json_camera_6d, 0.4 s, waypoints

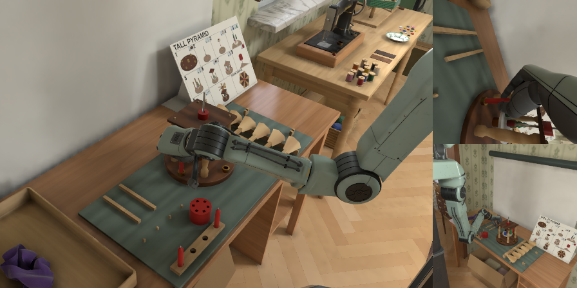R -103 37 1090, 12 30 95, -90 -37 23, 0, tips 20 42 148, 22 69 150, 8 54 76, -14 51 68. Base. Camera 821, 8 -78 -62
{"arm": {"position": [-0.103, 0.037, 1.090], "rotation": [-0.420, 0.878, -0.230, -0.900, -0.369, 0.232], "gripper": 0.000, "thumb": [0.020, 0.042, 0.148], "index": [0.022, 0.069, 0.150], "middle": [0.008, 0.054, 0.076], "ring": [-0.014, 0.051, 0.068]}, "base": [0.000, 0.000, 0.000]}

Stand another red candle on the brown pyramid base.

{"arm": {"position": [-0.103, 0.038, 1.096], "rotation": [-0.420, 0.878, -0.230, -0.900, -0.370, 0.232], "gripper": 0.000, "thumb": [0.022, 0.059, 0.143], "index": [0.024, 0.052, 0.143], "middle": [0.008, 0.054, 0.076], "ring": [-0.014, 0.051, 0.068]}, "base": [0.000, 0.000, 0.000]}
